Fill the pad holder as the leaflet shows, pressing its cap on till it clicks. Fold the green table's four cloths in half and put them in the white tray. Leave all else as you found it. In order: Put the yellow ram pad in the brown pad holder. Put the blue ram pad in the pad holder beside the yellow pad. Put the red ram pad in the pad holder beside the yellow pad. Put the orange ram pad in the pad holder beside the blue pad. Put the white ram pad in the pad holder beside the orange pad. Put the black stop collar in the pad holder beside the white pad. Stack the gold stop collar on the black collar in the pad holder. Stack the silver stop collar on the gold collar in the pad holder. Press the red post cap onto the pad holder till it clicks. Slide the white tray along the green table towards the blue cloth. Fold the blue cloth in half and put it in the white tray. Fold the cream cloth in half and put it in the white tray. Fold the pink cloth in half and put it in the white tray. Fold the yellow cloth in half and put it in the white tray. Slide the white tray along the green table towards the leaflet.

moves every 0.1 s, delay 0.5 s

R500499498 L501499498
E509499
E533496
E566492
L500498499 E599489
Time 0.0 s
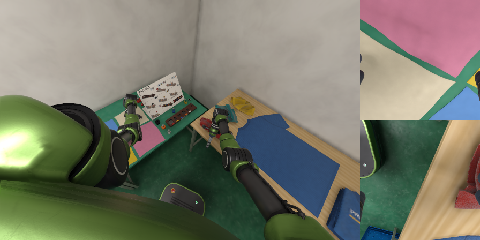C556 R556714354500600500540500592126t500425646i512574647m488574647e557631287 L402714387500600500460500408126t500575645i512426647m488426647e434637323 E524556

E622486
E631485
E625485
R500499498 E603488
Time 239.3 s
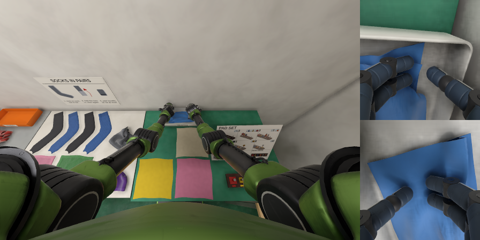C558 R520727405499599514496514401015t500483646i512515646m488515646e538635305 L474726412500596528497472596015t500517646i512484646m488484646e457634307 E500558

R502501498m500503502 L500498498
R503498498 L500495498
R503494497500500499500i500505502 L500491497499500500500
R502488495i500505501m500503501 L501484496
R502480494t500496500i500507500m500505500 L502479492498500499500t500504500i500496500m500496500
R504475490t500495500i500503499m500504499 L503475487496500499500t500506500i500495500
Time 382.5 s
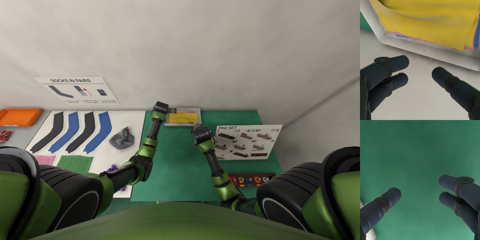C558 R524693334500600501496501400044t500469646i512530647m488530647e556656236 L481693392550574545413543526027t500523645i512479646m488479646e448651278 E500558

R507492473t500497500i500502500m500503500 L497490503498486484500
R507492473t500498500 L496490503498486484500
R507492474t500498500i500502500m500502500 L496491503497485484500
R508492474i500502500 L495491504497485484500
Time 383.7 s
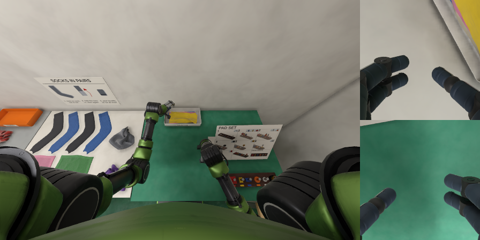C558 R531685305500600500496500400056t500463645i512536647m488536647e570648212 L479683398552545573455587479027t500523645i512479646m488479646e445652276 E500558

L492497504493486485500
L491498504493486486500
L491498503493486486500
L492499503492486486500
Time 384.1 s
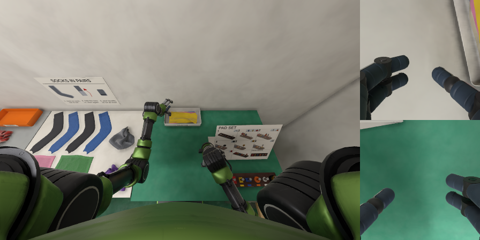C558 R532683300500600500496500400060t500461645i512538647m488538647e573646209 L476681400546540579477591467027t500523645i512479646m488479646e445652277 E500558

L492499503492487486500
L492499503491487486500
L492500503491487486500
L492500503491487486500
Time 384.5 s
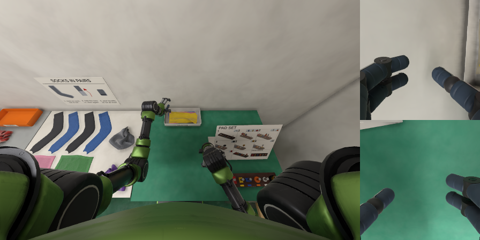C558 R533683300500600500496500400060t500461645i512538647m488538647e573646209 L473680402538539583501590457027t500523645i512479646m488479646e444652278 E500558

L492501502490487487500
L493501502490487487500
L493502502489487487500
L493502502489488487500
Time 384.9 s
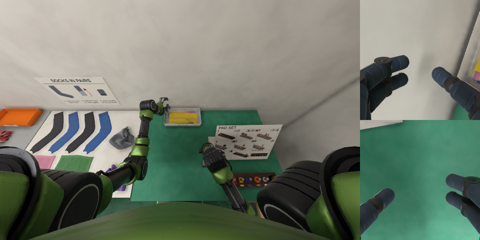C558 R533683300500600500496500400060t500461645i512538647m488538647e573646209 L470680404531542585524583450027t500523645i512479646m488479646e443651279 E500558

L494502501489488487500
L494502501489488487500
L495502501488488487500
L495501501488489487500
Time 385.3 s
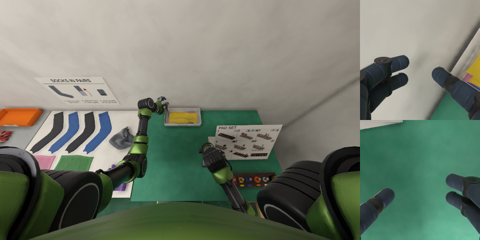C558 R533683300500600500496500400060t500461645i512538647m488538647e573646209 L467680405524548584546571446027t500523645i512479646m488479646e442650281 E500558

L496502500487489487500
L496501499487489487500
L496501499487489488500
L496501498487490488500
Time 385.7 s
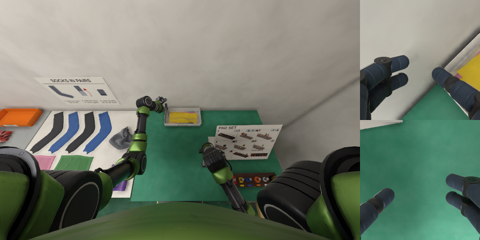C558 R533683300500600500496500400060t500461645i512538647m488538647e573646209 L465681405520555581563556446027t500523645i512479646m488479646e441649284 E500558

L497500498487490488500
L498499498486490488500
L498499498486491488500
L499499497486491488500
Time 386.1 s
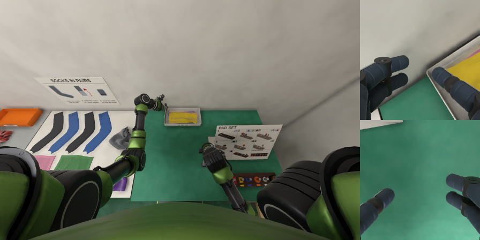C558 R533683300500600500496500400060t500461645i512538647m488538647e573646208 L464683406519564574578536449027t500523645i512479646m488479646e440648288 E500558

L499497497486491488500
L499496497485491488500
L500495497485492488500
L500494496485492488500
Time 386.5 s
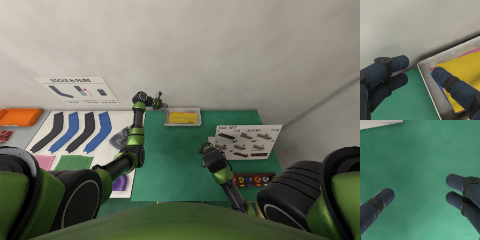C558 R533683300500600500496500400060t500461645i512538647m488538647e573646208 L462683405520574564589513457027t500523645i512479646m488479646e439646291 E500558

L500494495485493489500
L500493496486493490500
L500493496488494491500
L501495496490496492500
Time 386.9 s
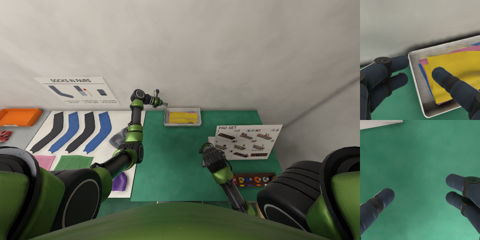C558 R533683300500600500496500400060t500461645i512538647m488538647e573646208 L462683404525581552594492467027t500523645i512479646m488479646e438644295 E500558

L500495497493497494500
hold
hold
hold
